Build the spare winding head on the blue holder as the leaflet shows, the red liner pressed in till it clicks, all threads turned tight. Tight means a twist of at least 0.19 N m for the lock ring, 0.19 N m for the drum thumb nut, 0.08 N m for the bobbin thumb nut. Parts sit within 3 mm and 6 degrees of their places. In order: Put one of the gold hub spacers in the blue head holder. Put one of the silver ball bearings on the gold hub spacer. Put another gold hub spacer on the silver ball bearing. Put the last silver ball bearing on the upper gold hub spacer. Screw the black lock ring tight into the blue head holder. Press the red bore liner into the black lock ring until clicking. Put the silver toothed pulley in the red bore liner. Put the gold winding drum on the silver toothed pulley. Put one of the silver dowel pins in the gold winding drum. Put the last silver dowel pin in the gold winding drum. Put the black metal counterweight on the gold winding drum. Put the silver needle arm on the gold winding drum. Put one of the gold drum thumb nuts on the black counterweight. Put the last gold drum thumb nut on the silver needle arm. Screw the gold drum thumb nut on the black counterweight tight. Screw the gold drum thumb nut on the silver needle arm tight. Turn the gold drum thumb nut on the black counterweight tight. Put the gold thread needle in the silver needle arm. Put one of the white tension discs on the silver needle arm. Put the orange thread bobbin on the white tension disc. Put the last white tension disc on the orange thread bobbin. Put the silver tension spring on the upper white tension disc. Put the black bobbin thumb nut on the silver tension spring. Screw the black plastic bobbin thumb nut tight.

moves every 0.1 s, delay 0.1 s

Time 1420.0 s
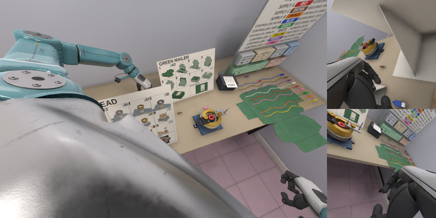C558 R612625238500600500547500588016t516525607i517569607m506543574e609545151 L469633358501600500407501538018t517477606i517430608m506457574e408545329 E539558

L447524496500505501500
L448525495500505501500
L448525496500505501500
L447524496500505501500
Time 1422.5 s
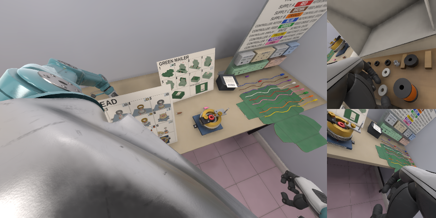C558 R612625238500600500547500588016t516525607i517569607m506543574e609545151 L425665355500600500414500550018t517477606i517430608m506457574e412564325 E539558

Lt500495500i500505500
hold
hold
Li500505500
Lt500499500i500505500
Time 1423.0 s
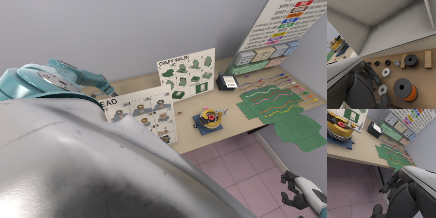C558 R612625238500600500547500588016t516525607i517569607m506543574e609545151 L425664355500600500414500550012t517472606i517434608m506457574e412564325 E539558

Lt500498500
Lt501497500i501505500
Lt500498500i500505500
Lt500500499i500502499
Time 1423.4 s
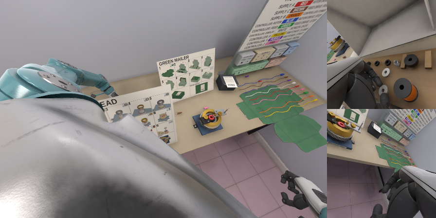C558 R612625238500600500547500588016t516525607i517569607m506543574e609545151 L425664355500600500414500550008t517471607i518439609m506457574e412564325 E539558

Lt500497498i501503497m500500498
Lm500500497
Lt501496498i501504498m500500497
Lt501496498i501505498m500500497
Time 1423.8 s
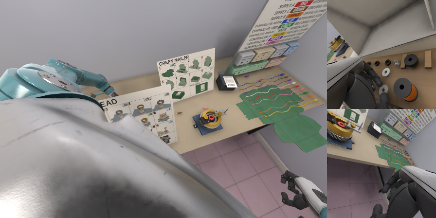C558 R612625238500600500547500588016t516525607i517569607m506543574e609545151 L425664355500600500414500550007t517470606i518438607m506457572e412564325 E539558

Li501506498m500500497
Lt501495498i501507498m500500497
hold
Lm500500497
hold
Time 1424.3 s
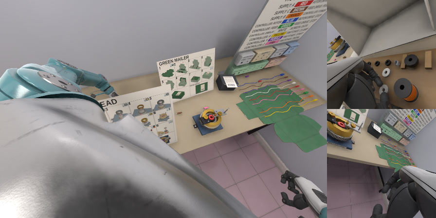C558 R612625238500600500547500588016t516525607i517569607m506543574e609545151 L425664355500600500414500550007t518470607i518439608m506457568e412564325 E539558

L500499499
L500495499m500500497
L501489500e490490497
L504484501e487487496
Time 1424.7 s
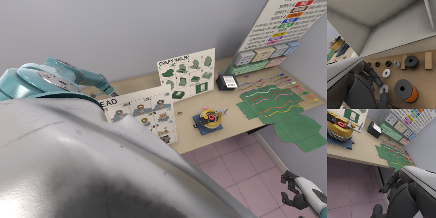C558 R612625238500600500547500588016t516525607i517569607m506543574e609545151 L425663355500600500414500551007t518470607i518439608m506457565e410562324 E539558

L511481502500499500500t500495497m500499498e487483496
L520479503500498500500e490480500
L530479504500497500500
L538479505500496499500
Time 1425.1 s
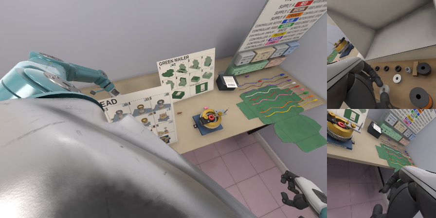C558 R612625238500600500547500588016t516525607i517569607m506543574e609545151 L431655356499600500413499549007t518469607i518439608m506456563e406554324 E539558

L543480505500495499500
L545481505500495499500
L546481506500495500500
L547481506500496500500
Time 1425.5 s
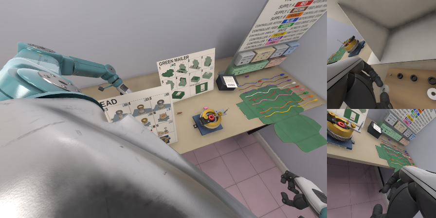C558 R612625238500600500547500588016t516525607i517569607m506543574e609545151 L449647358500600500410500543007t518469607i518439609m506456563e406551326 E539558

L547481506500496499500
L546481505499495499500
L545481505500495500500
L546481505500495500500
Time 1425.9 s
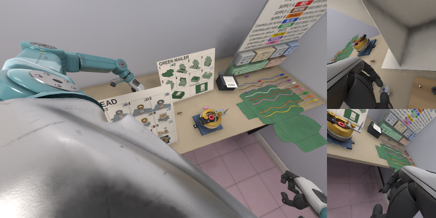C558 R612625238500600500547500588016t516525607i517569607m506543574e609545151 L469638360500600500407500537007t518469607i518439609m506456563e410552328 E539558

L546481506500495499500
L546481506500496499500
L546481505500496500500e522504513
L546481505500495500500
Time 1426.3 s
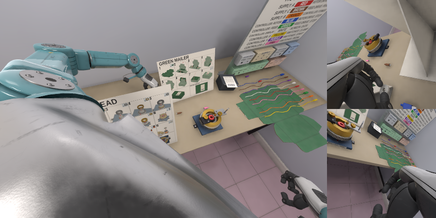C558 R612625238500600500547500588016t516525607i517569607m506543574e609545151 L488630362500600500405500531007t518469607i518439609m506456563e417554333 E539558

L546481505500495500500
L545481505500495500500
L546481506500495499500
L546481506500496499500
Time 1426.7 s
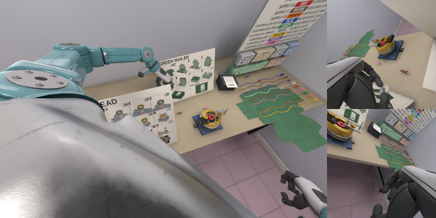C558 R612625238500600500547500588016t516525607i517569607m506543574e609545151 L508622364500600500403500524007t518469607i518439609m506456563e429556338 E539558

L546481506501496500500
L546481505501495500500
L545483502500494500500e535496509
L545484499500492500500
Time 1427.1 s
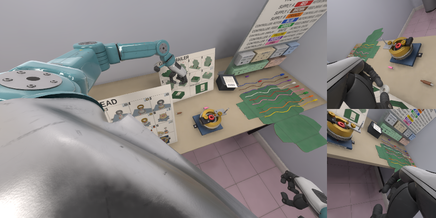C558 R612625238500600499547500588016t516525607i517569607m506543574e609545151 L527615366500600500401500517007t518469607i518439609m506456563e443556341 E539558

L546487495501489500500
L546490489501486499500
L545492484500484499500
L545494481500482500500
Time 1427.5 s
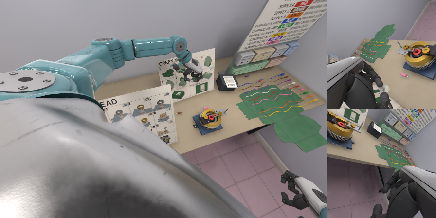C558 R612625238500600500547500588016t516525607i517569607m506543574e609545151 L546610363500600500400500500007t518469607i518439609m506456563e457555343 E539558

L545494480500481500500
L545495479500481499500
L543499478500480499500e539499493
L541504476500479500500
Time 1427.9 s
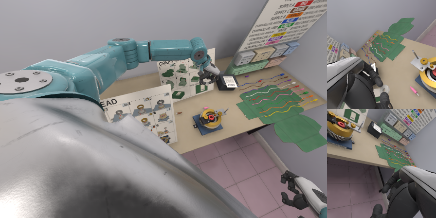C558 R612625238500600499547500588016t516525607i517569607m506543574e609545151 L565607354500600500404500473007t518469607i518439609m506456563e472555341 E539558

L537510474501477500500
L534517471501476499500
L531522470500475499500
L529524469500475500500
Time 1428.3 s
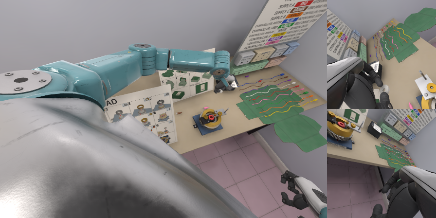C558 R612625238500600499547500588016t516525607i517569607m506543574e609545151 L581612343500600500418500443007t518469607i518439609m506456563e489559332 E539558

L526524472500477500500
L522521475500480500500
L515515482500486500500e527502475
L509510489500491500500e518497484
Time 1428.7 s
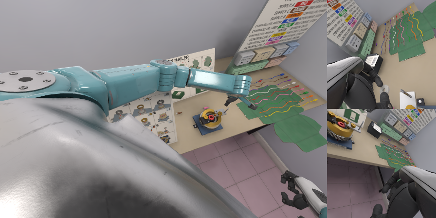C558 R612625238500600499547500588016t516525607i517569607m506543574e608545151 L591621332500600499439500421007t518469607i518439609m506456563e504563319 E539558

L504504496
L501502498
hold
L500500500500500500500
L500500500
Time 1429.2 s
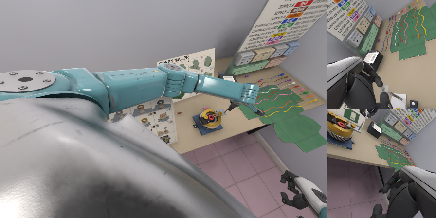C558 R612625238500600500547500588016t516525607i517569607m506543574e609545151 L593623330500600500443500418007t518469607i518439609m506456563e506563317 E539558

L500500500500499500500
L500500500500498500500
L500501500501496500500
L500501500501493500500
L500502500501492500500
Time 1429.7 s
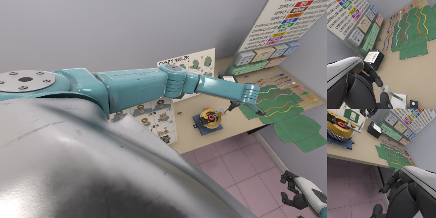C558 R612625238500600500547500588016t516525607i517569607m506543574e609545151 L593623330500600500447501415007t518469607i518439609m506456563e507563315 E539558

L500502500501491500500
L499502500501491499500
L499502500501491499500
L500503501501492500500
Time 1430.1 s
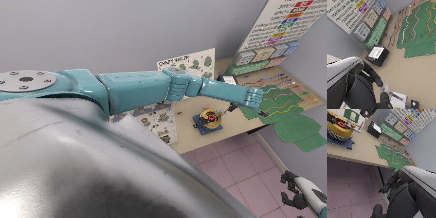C558 R612625238500600500547500588016t516525607i517569607m506543574e609545151 L593624330501600502459502409007t518469607i518439609m506456563e509563312 E539558

L500505501501494500500
L500507500
L500510500500499500500
L500512500
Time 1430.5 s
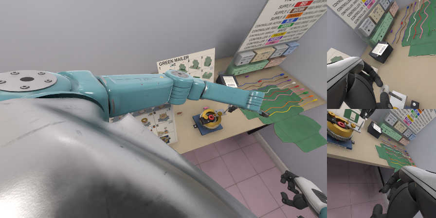C558 R612625238500600500547500588016t516525607i517569607m506543574e609545151 L592627330501600503465503406007t518469607i518439609m506456563e511564309 E539558

L500513499
L500514500
L500516500
L500518500
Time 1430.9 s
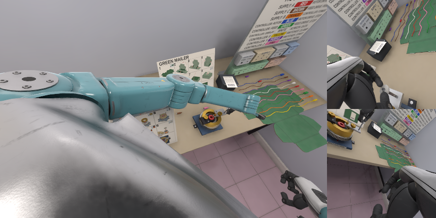C558 R612625238500600500547500588016t516525607i517569607m506543574e609545151 L592632330501600502465502406007t518469607i518439609m506456563e512566306 E539558

L500519500
L500517500
L500515500
L500511500
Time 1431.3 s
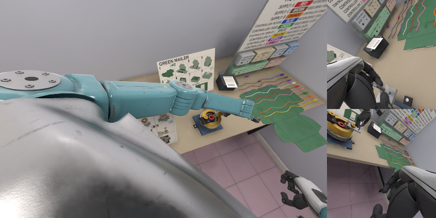C558 R612625238500600500547500588016t516525607i517569607m506543574e609545151 L592640330501600502465502406007t518469607i518439609m506456563e514568300 E539558

L500507500
hold
L500502500
L500501500
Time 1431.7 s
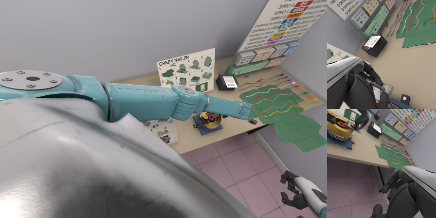C558 R612625238500600500547500588016t516525607i517569607m506543574e609545151 L592642330501600502465503406007t518469607i518439609m506456563e515569298 E539558

hold
hold
Lt500498498i500503498
Lt500501500i500501500
Li500499500
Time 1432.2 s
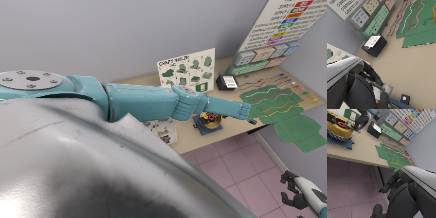C558 R612625238500600500547500588016t516525607i517569607m506543574e609545151 L592643330501600502465503406007t518469607i518439609m506456563e515569298 E539558

Lt500502500i500498500
Lt500503500i500497500
Lt499507500i499492499m500501505
Lt499505500m500501506
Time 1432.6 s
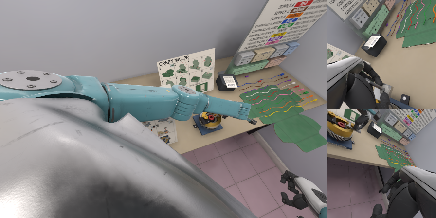C558 R612625238500600500547500588016t516525607i517569607m506543574e609545151 L592643330501600502465503406011t518472607i518437609m506456563e515569298 E539558

Lm500500506
Lm500500506
Lm500500506
hold
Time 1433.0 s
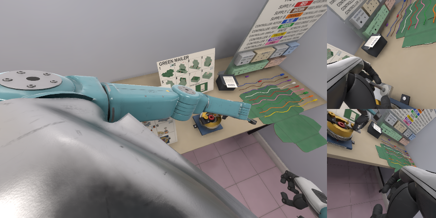C558 R612625238500600500547500588016t516525607i517569607m506543574e609545151 L592643330501600502465503406018t517476607i517430608m506457571e515569298 E539558

hold
L500499500
L500497500
L500493500
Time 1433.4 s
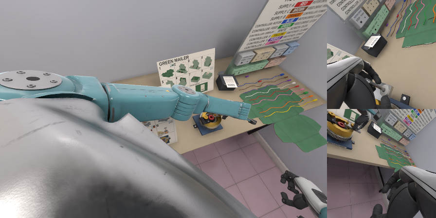C558 R612625238500600500547500588016t516525607i517569607m506543574e609545151 L592642330501600502465503406018t517476607i517430608m506457574e515569299 E539558

L500488500
L500482500
L500477501e494492520
L500474501500501500500e494490520
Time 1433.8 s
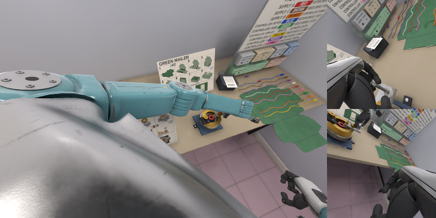C558 R612625238500600500547500588016t516525607i517569607m506543574e609545151 L592636330501600502465503406018t517476607i517430608m506457574e512567305 E539558

L500473501500502500500e494490518
L499472504500506500500t500504500i499496500
L497473509500512501500
L496474515499519501500
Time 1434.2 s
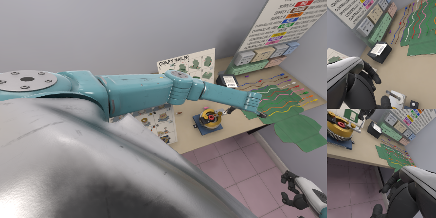C558 R612625238500600500547500588016t516525607i517569607m506543574e609545151 L592625331501600503459503409020t517478607i517428608m506457574e508563314 E539558

L495474520499525501500
L494474523500530501500
L494474524500532501500e474482529
L491476524500532501500
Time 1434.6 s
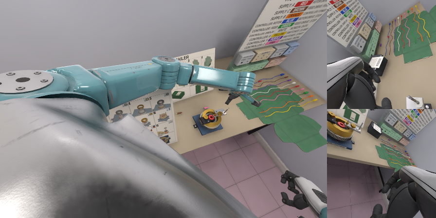C558 R612625238500600500547500588016t516525607i517569607m506543574e609545151 L590614340501600503428502430024t517480607i516426608m506457574e498557327 E539558

L486479523499531500500
L477483522499528500500
L467488520500525500500
L456495517500523501500
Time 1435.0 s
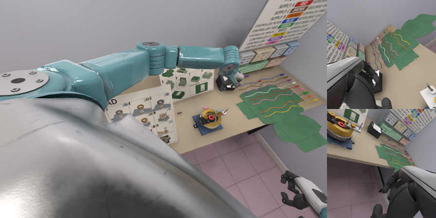C558 R612625238500600500547500588016t516525607i517569607m506543574e609545151 L583605349501600502406502466024t517480607i516426608m506457574e485553337 E539558

L448500515499521501500
L444503515499519501500
L443503515499519501500e451499509
L443504513499519501500e454498506
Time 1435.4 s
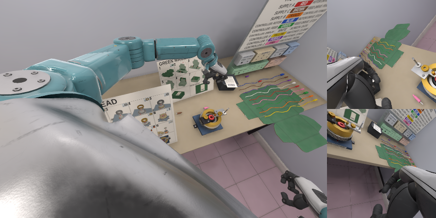C558 R612625238500600500547500588016t516525607i517569607m506543574e609545151 L561605356501600502400501496024t517480607i516426608m506457574e464553342 E539558

L443504512499518501500
L443507510499516502500
L443511506499514502500
L443515501499511501500
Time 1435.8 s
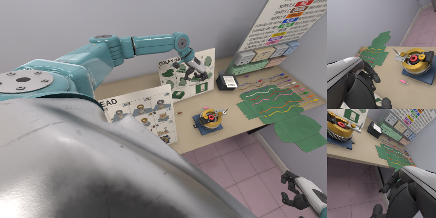C558 R612625238500600500547500588016t516525607i517569607m506543574e609545151 L538606361501600502402501520024t517480607i516426608m506457574e445553343 E539558

L443517498499508501500
L444519496500507501500
L445520494500506501500
L445520494499506501500
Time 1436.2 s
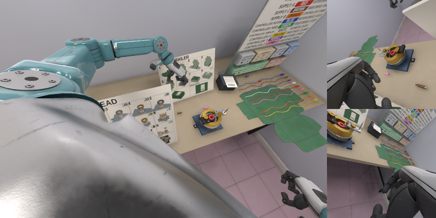C558 R612625238500600500547500588016t516525607i517569607m506543574e609545151 L514613360501600502405500532024t517480607i516426608m506457574e427553338 E539558

L445519494499506501500
L445519494499506500500
L445520494500506500500
L445519495500506501500
